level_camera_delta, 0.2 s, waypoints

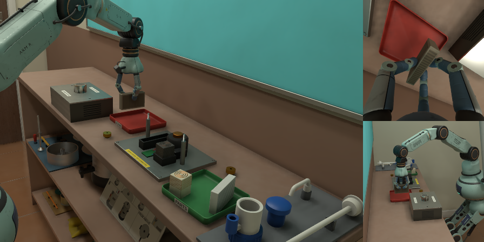R -167 403 1270, 3 100 -4, -60 5 80, 22, tips 0 -22 146, 15 9 144, -15 9 145. Base. Camera 502, 2 36 93, 100 -6 0

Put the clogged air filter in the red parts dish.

R500534500501500500485t500510496i500494499m501494499 B500500500
